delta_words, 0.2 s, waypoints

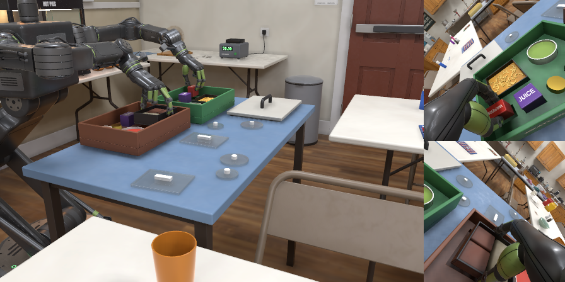R -186 336 1238, 6 100 -6, 90 -8 -43, 88, tips 15 -4 125, 24 99 126, 6 97 126, -10 43 56, -22 42 51. L -81 338 1616, 0 100 0, -91 0 41, 20, tips 14 -29 124, 24 -64 125, 7 -65 125, -10 -43 56, -22 -42 51. Base. Camera 417, 0 34 94, 100 1 0

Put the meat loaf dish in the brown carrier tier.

R down 7 tipnear 2 tipright 1 close 15t500533501i499483503m500481499r500500500l501499501 L down 4 away 2 tipaway 0 close 15t504467486i497516494m499516493r500500500l501500500 B500500500
